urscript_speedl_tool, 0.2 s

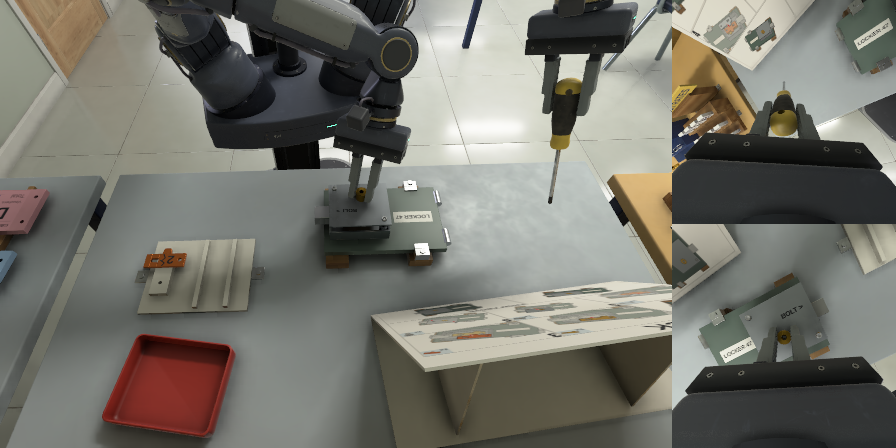R 36 492 417, -16 90 -40, -93 -1 36, 18. L 323 342 449, 16 92 -35, -75 34 56, 33. Base. Camera 582, -1 82 58, 100 2 0

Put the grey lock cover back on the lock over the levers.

speedl(in_tool([-0.002, -0.003, 0.001, 0.00, 0.01, 0.03]), a=5) # right
rq_move(254) # right
speedl(in_tool([0.000, 0.000, 0.000, 0.00, 0.00, 0.00]), a=5) # left
rq_move(200) # left
set_base([0.000, 0.000, 0.00])
